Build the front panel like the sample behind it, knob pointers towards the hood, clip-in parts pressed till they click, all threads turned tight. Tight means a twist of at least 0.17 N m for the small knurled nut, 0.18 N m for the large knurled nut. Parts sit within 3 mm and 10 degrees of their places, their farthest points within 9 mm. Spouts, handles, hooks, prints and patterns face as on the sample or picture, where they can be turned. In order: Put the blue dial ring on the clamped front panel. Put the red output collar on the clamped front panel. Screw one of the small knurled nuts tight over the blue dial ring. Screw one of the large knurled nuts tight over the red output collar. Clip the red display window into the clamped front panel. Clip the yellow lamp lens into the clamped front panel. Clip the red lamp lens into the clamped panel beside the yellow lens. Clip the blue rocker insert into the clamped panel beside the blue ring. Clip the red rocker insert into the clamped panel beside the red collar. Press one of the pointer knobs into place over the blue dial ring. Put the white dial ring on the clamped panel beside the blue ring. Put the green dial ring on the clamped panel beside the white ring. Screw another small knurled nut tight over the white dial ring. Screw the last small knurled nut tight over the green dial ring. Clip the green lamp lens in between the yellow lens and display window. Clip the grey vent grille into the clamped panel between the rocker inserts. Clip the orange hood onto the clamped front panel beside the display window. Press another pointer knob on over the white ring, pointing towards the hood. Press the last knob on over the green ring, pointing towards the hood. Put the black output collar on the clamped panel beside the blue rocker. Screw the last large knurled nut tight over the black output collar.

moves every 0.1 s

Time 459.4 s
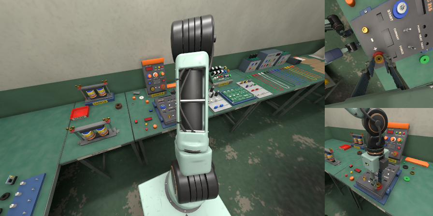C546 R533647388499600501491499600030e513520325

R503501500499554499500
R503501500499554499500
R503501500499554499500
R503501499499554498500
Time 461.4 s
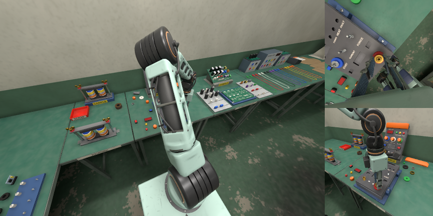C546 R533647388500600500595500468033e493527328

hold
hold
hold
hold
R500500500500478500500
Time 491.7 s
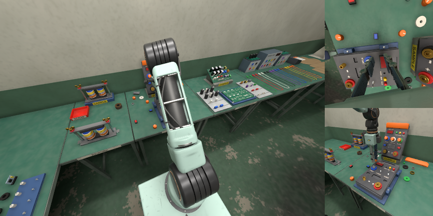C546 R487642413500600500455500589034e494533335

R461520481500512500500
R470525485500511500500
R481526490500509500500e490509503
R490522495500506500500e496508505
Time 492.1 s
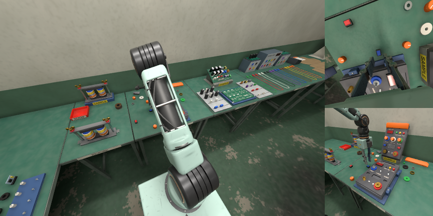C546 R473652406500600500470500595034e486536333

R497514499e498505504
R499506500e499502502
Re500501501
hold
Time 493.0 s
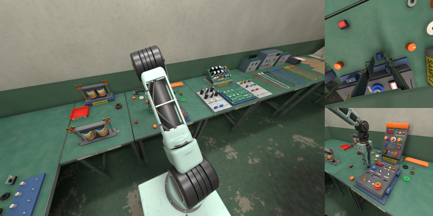C546 R472659406500600500472500596034e485539336

R500512501
R500507500
hold
hold
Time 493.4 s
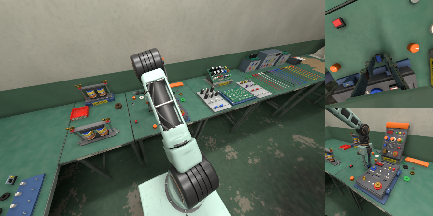C546 R472662406500600500472500596034e485541337

hold
R500500500500500500473
hold
hold
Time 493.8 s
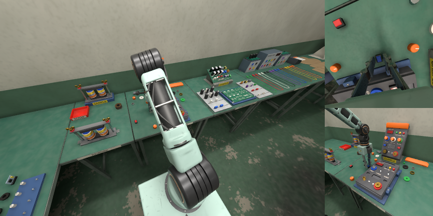C546 R472662406500600500472500596025e485541337

hold
hold
hold
R500499500
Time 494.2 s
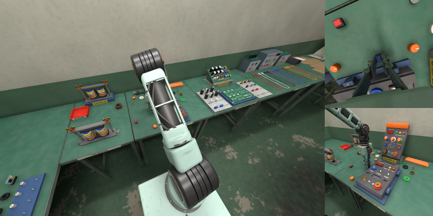C546 R472662406500600500472500596018e485541337

R500492499
R500484495
R505475485500499500500
R512469476500498500500
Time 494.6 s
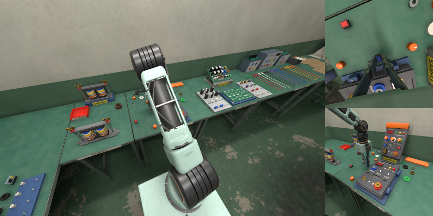C546 R473656403500600501471500596018e486535333

R523468473499498500500
R533471473499498500500
R540478478499498500500
R544484483499498500500
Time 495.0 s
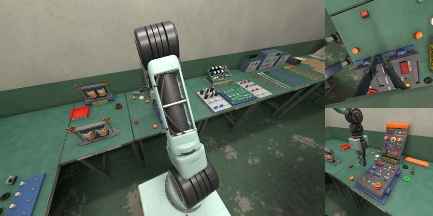C546 R486643392500600501468499595018e494521322

R541495492499498500500
R533505500499498499500
R520511504
R508511504
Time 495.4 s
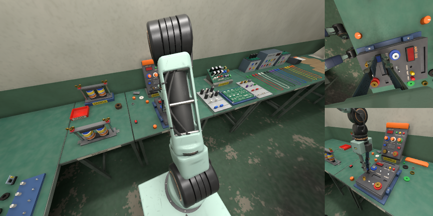C546 R500644390500600500466500594018e500520322

R502506502
hold
hold
hold
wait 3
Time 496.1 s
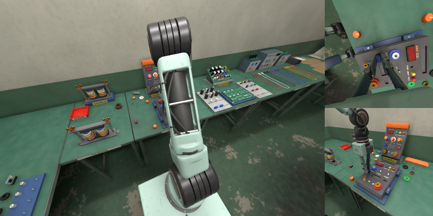C546 R501646391500600500466500594018e500521323

R500503500
R500505500500499501500
R500507500
R500507500500500500500
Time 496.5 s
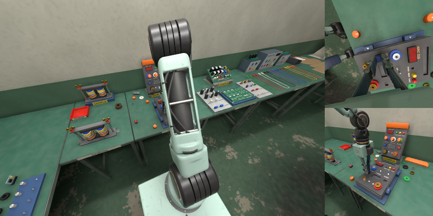C546 R501648391500600500465500594018e500521324

R500508500
R500509500
R500510500
R500514500
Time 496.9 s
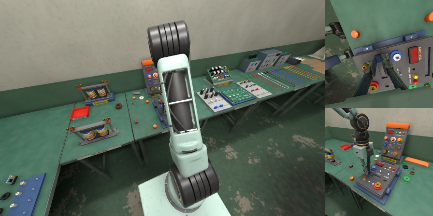C546 R501650392500600501465499594018e500522326

R500516500
R500516500
R500517500
R500518500
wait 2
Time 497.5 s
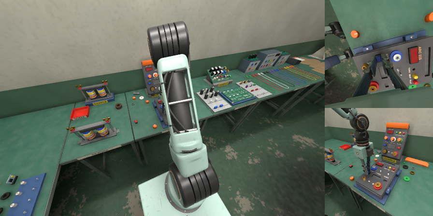C546 R501650392500600501465499594018e500523327

R500511500
R500505500
R500502500
R500500500
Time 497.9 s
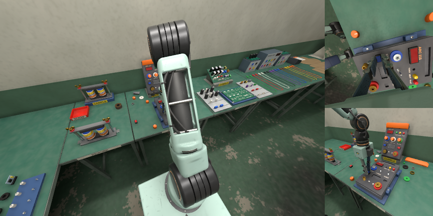C546 R501650391500600500465500594018e500522325

R500499500
hold
R500498501
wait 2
R500498500500500500510
hold
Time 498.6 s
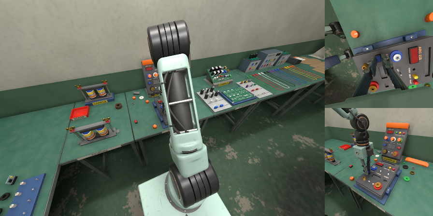C546 R501650391500600500465500594018e500522325

hold
hold
hold
hold
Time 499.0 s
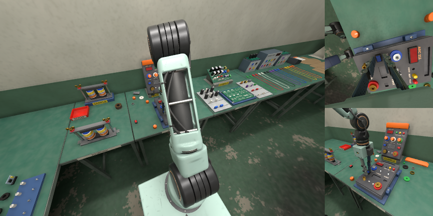C546 R501649391500600500465500594029e500522325

R499494500
R496487500
R484482496
R470483492500499500500
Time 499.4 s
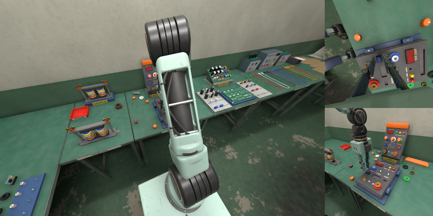C546 R496643390500600500465500594029e499520322

R460490490
R455498489499499500513
R453503489499499500500
R453506489500499500500
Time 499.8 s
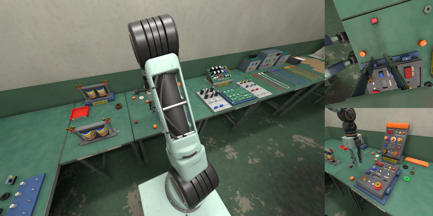C546 R476642385500600500464500593041e492519318

R454509488500499500500
R454511488500499500500
R455513489500499500500
R457516490500498501500
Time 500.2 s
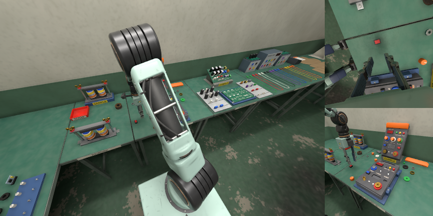C546 R456648380501600500462500593042e482523317

R466519492
R476520494
R486516497
R495511499
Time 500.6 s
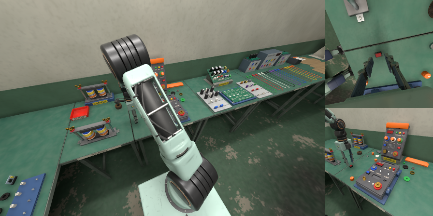C546 R446655378500600500461500592042e475528318

hold
R501502500
hold
hold
hold
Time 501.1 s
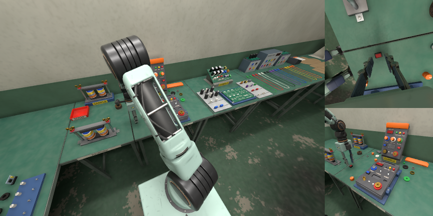C546 R446656378500600500461500592042e475529319

R499507499
R498513498
R498515498
R499512499
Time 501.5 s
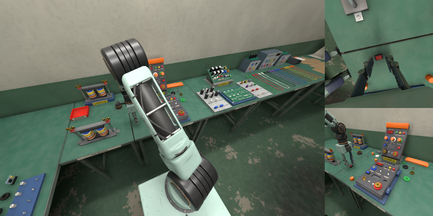C546 R446661377500600500461500592042e474531320

R500507500
R500502500
hold
hold
R500500500500500500470
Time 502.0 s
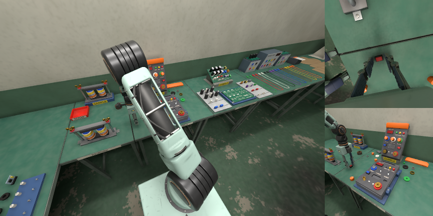C546 R446662377500600500461500592042e473532321

hold
hold
hold
hold
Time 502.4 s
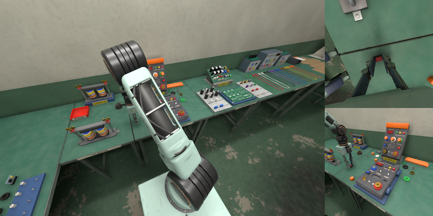C546 R446662377500600500461500592027e473532321

hold
R500499500
R500492501500499500500
R503485501500497500500
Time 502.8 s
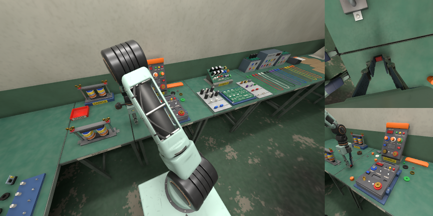C546 R446661377500600500461500592026e473531320

R511478503500491500500
R520475506500485500500
R527476508500483500500
R533481509500482500500
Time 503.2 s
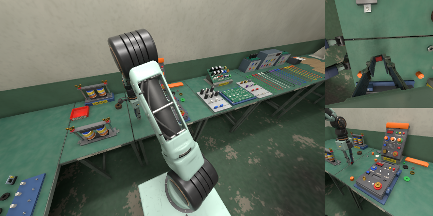C546 R454651380500600501444499583026e481525318

R535486510499482500500
R535488510499483500500
R536490511500483500500
R536490511500482500500
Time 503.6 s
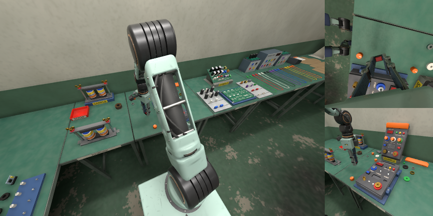C546 R469645384499600500424499564026e492521319

R537492511500482500500
R536493511500483500500
R537494510500482500500
R537495511500482499500
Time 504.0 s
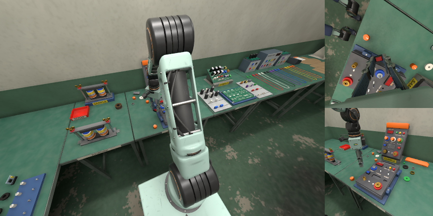C546 R486642389500600500409499541026e501519321

R537496511500482500500
R537496511500483500500
R538497511500482500500
R537498511500482500500
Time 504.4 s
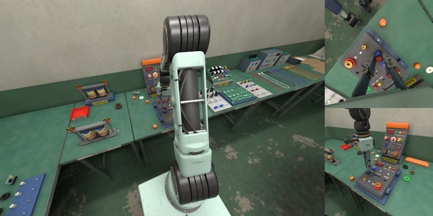C546 R502640394500600500401500515026e510519323

R537499511500483500500
R538500511500482500500
R538501511500482500500
R537503511501483500500
